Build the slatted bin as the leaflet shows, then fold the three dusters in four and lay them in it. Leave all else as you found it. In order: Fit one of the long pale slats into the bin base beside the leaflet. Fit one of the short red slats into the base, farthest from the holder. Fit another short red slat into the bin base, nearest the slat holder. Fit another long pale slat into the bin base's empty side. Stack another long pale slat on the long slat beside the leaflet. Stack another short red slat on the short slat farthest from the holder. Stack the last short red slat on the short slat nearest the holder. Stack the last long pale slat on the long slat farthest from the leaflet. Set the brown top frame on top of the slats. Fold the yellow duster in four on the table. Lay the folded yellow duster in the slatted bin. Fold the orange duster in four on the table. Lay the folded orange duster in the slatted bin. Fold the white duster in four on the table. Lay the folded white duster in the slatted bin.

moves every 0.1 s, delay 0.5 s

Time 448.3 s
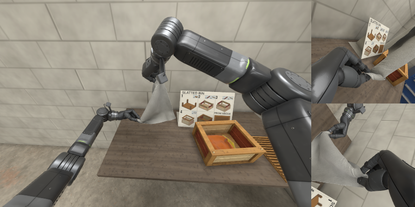C536 R501549367539571559408526531000t515541624i524550626m503545624r490543556l478542551e572533308 L472620373584531455452500412000t516461625i524449626m502453625r490457556l478458551e414607296 E503535

hold
hold
hold
hold
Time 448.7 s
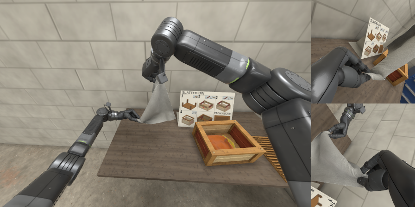C536 R501549367539571559408526531000t515541624i524550626m503545624r490543556l478542551e572533308 L472620373584531455452500412000t516461625i524449626m502453625r490457556l478458551e414607296 E503535

hold
hold
hold
Lt501483493i498508497m503504497r500500501l500500501
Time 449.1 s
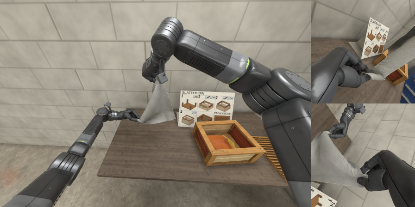C536 R501549367539571559408526531000t515541624i524550626m503545624r490543556l478542551e572533308 L472620373584531455452500412000t516461625i524449626m502453625r490457556l478458551e414607296 E503535

Lt500499497i501494500m503492499r500501504
Lt499513499i501483500m503479501r500502509l501502504
Lt498517500i500482499m502480500r500502507l501503507
Lt499516501i499485499m501483500
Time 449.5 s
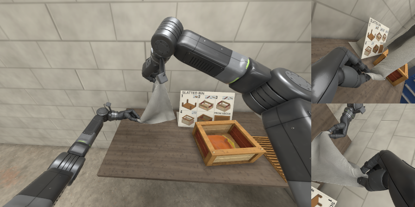C536 R501549367539571559408526531000t515541624i524550626m503545624r490543556l478542551e572533308 L472620373584531455452500412000t516461625i524449626m502453625r490457556l478458551e414607296 E503535

Lt500507500i499494499m500493500r500500502
Li500499500m500498500r500500502l500500502
hold
L497497501m500501500
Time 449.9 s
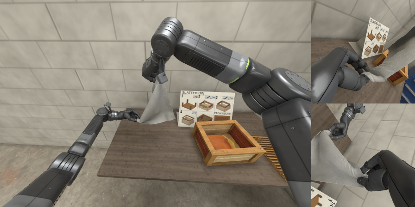C536 R501549367539571559408526531000t515541624i524550626m503545624r490543556l478542551e572533308 L472620373584531455452500412020t515470624i524435626m506436625r490460564l479460555e414607296 E503535

L492495504t500502500i500498500m500499500
L484492508500501500500t500504500i500496500m500496500
L478490511500502500500
L476488512500504501500m500498500
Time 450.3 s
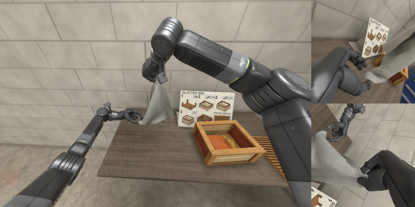C536 R501549367539571559408526531000t515541624i524550626m503545624r490543556l478542551e572533308 L472620373584531455452500412033t515477624i524430625m506429625r490460566l479461559e414607296 E503535

L477489512500505501500
L481490510500505501500
L487491505500504500500
L494494500e515465520
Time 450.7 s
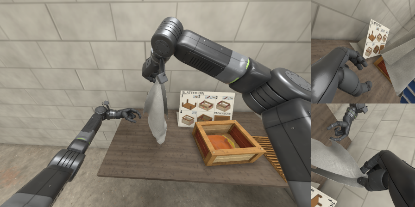C536 R501549367539571559408526531000t515541624i524550626m503545624r490543556l478542551e572533308 L466617376583531454451500413039t515480624i524426625m506426625r490460566l478461560e415602300 E503535

hold
L501498497
hold
hold
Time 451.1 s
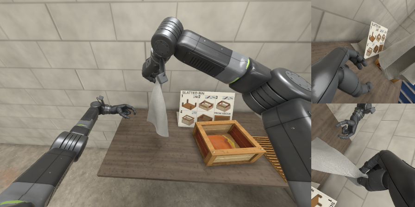C536 R501549367539571559408526531000t515541624i524550626m503545624r490543556l478542551e573533307 L458614380580531449446500416040t515481624i524426625m506426625r490460566l478461560e420586311 E503535

hold
hold
hold
hold
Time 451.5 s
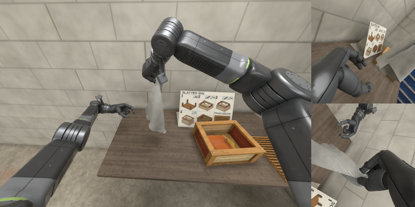C536 R501549367539571559408525531000t515541624i524550626m503545624r490543556l478542551e573533308 L457614380579531448445500416040t515481624i524426625m506426625r490460566l478461560e421582313 E503535

hold
hold
hold
R502498496501497500500 L502497497500501500500
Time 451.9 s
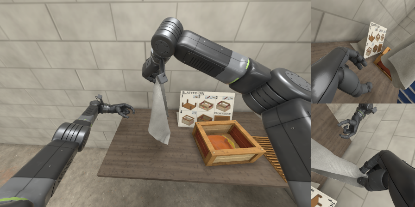C536 R501549367539571559408526531000t515541624i524550626m503545624r490543556l478542551e573533307 L457614380580531448445499416040t515481624i524426625m506426625r490460566l478461560e421582313 E503535

R502498493501494501500 L502496496e497505497
R503497490500489501500 L504495495501502500500
R503497489500486500500 L504496493500502501500
R503496488500485500500 L504493493500502500500
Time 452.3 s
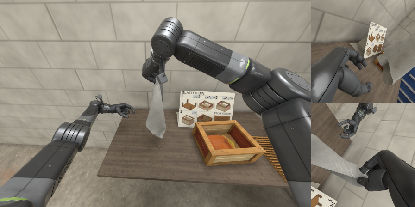C536 R501549367539571559408526531000t515541624i524550626m503545624r490543556l478542551e573533307 L457614380580531448445499416040t515481624i524426625m506426625r490460566l478461560e421582313 E503535

R503497488500485500500 L503494493500502500500
R503497488500484500500 L503494494500502500500
R503498488500484500500 L504494495500502500500
R504497489500485500500 L503494494500502500500
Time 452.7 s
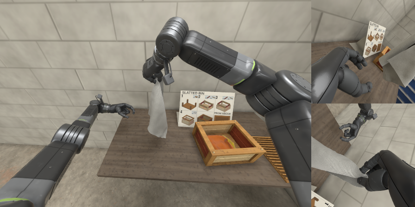C536 R501548364531571564405525519000t515541624i524550626m503545624r490543556l478542551e577535307 L458613379578532446443500417040t515481624i524426625m506426625r490460566l478461560e420584311 E503535

R503496489500485500500 L503494494501502500500
R503497488500485500500 L503495494500503500500
R503497488500484500500 L504494494
R503497488500484500500 L504493495500502500500
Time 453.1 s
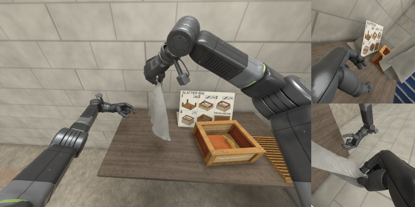C536 R502548360517570569403525498000t515541624i524550626m503545624r490543556l478542551e582538306 L459611378577531444441499419040t515481624i524426625m506426625r490460566l478461560e418587310 E503535

R504497489500485500500 L503495494500502500500
R503497489500485500500 L503494495501502500500
R503497489500484500500e504504499 L503494494500502500500
R503497489500484500500 L503494494500502500500
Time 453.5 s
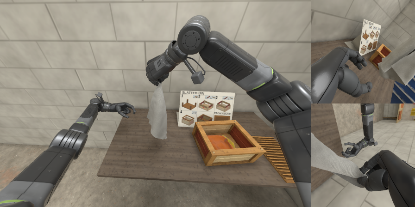C536 R502547356502570571406525478000t515541624i524550626m503545624r490543556l478542551e586541305 L460609376575531442439500421040t515481624i524426625m506426625r490460566l478461560e418588309 E503535

R503496489500485500500 L503494494500503500500
R503497489500485500500 L503494495
R503497490500485499500 L503494495500502500500
R503497490500484500500 L503495494500502500500
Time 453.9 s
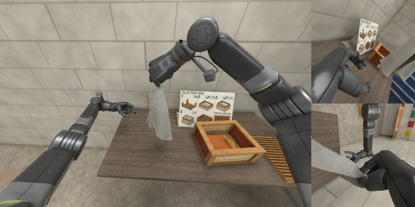C536 R502546352487570570413525458000t515541624i524550625m503545624r490543556l478542551e588544305 L460607374573532440437500423040t515481624i524426625m506426625r490460566l478461560e417589308 E503535

R502497489500484500500 L503494494500502500500
R502497489500485500500 L503494495501502500500
R502497489500485499500 L503494495500502500500
R503497490500485499500 L503494495500503500500
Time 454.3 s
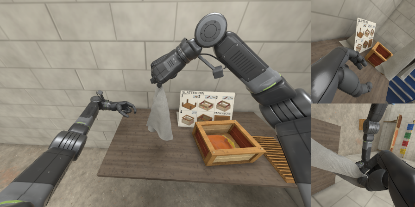C536 R502545348473570566423526441000t514541624i524550625m503545624r490543556l478542551e589545305 L461605373571532438434500425040t515481624i524426625m506426625r490460566l478461560e417590308 E503535

R502498490500484500500 L503494494
R502497490500484500500 L503494494501502500500
R502497490500485500500 L503495494500502500500
R502497490500485500500e495497502 L503494495500503500500
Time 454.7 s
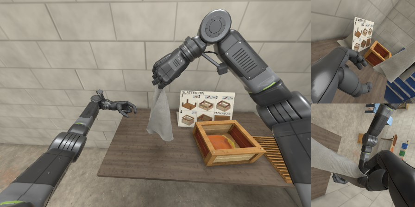C536 R502544344460570559437526426000t514541624i524550625m503545624r490543556l478542551e588547306 L462604371570532436432500427040t515481624i524426625m506426625r490460566l478461560e417591308 E503535

R502497490500485500500e494499502 L503494495
R502497491500487500500e494499502 L503495496500502500500
R502499493500491499500 L502497496
R501497496500495499500
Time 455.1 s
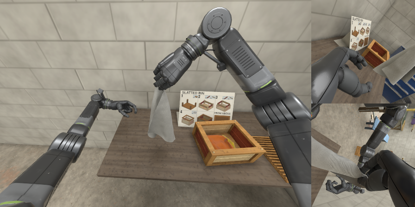C536 R503543340448570549455526415000t514542624i524550625m503545624r490543556l478542551e585548307 L463602369568532434430500429040t515481624i524426625m506426625r490460566l478461560e416591307 E503535

hold
hold
hold
L501499498
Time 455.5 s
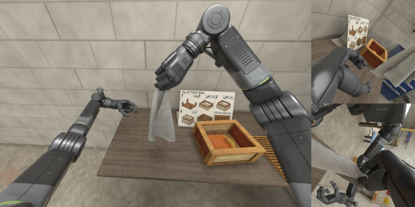C536 R503542337441570540469526408000t514542624i524550625m503545624r490543556l478542551e584548307 L463600368566532432428500431040t515481624i524426625m506426625r490460566l478461560e416591307 E503535

hold
R500499498
hold
hold
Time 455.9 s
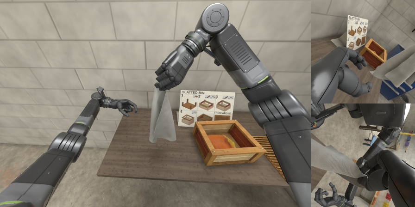C536 R503542337440571538472526408000t514542624i524550625m503545624r490543556l478542551e583547307 L463600368566532432428500431040t515481624i524426625m506426625r490460566l478461560e416591308 E503535

hold
hold
hold
hold
